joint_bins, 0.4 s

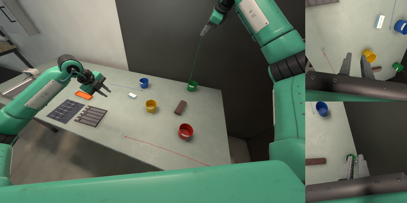R joints 98 40 -63 64 -103 91 138, 792 -352 1340, 48 14 -87, 81 -46 37, 13. L joints 59 50 -46 114 -101 92 103, 572 218 1114, 21 -31 -93, 72 -59 36, 22. Torso joints 725. Base. Camera 135 -7 1513, 66 -5 -75, -8 -100 0

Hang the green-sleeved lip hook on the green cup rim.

128 134 128 115 117 115 126 23 120 118 124 109 138 136 187 51 128 128 128 128
